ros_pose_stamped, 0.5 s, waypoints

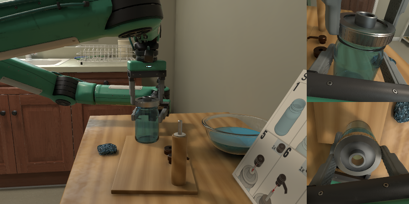R 626 -19 144, 1 0 -100, -99 15 -1, 77. L 626 -19 86, -61 -79 -11, -79 61 0, 76. Base. Camera 295 -799 343, 40 89 -24, 91 -41 1
right_pose: {position: {x: 0.6261, y: -0.0187, z: 0.1436}, orientation: {x: -0.653, y: 0.758, z: -0.001, w: 0.003}}
right_gripper: {position: 0.0772}
left_pose: {position: {x: 0.6265, y: -0.0194, z: 0.0859}, orientation: {x: 0.328, y: -0.667, z: 0.296, w: 0.600}}
left_gripper: {position: 0.0758}
base: {forward: 0.0000, left: 0.0000, turn_left: 0.000}

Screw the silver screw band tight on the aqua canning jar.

right_pose: {position: {x: 0.6268, y: -0.0195, z: 0.1436}, orientation: {x: -0.653, y: 0.758, z: 0.000, w: 0.002}}
right_gripper: {position: 0.0938}
left_pose: {position: {x: 0.6263, y: -0.0190, z: 0.0849}, orientation: {x: 0.327, y: -0.670, z: 0.296, w: 0.598}}
left_gripper: {position: 0.0657}
base: {forward: 0.0000, left: -0.0001, turn_left: 0.000}
